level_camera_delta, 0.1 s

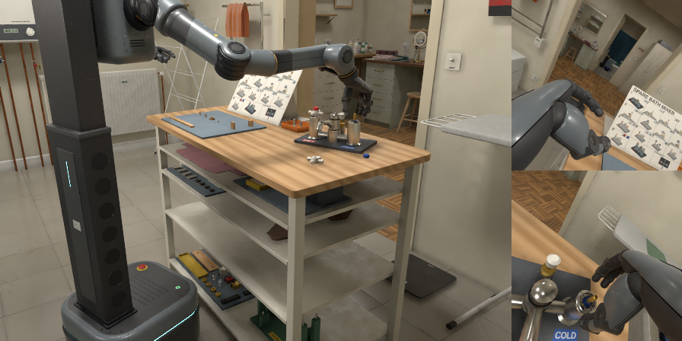R 338 310 1455, -1 100 -1, 84 2 54, 55, tips 16 11 123, 27 82 125, 6 83 125, -13 40 63. L -421 179 2136, 82 38 -42, -46 0 -89, 19, tips 17 -22 124, 26 -71 125, 6 -44 75, -13 -40 67. Base. Camera 1288, 0 34 94, 100 1 0

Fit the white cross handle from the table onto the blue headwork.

R494465493500502500501t500499500i500500500m500501500r500500503 L500500500500500500499t500501500i500499500m500500500r500500500 B500500500
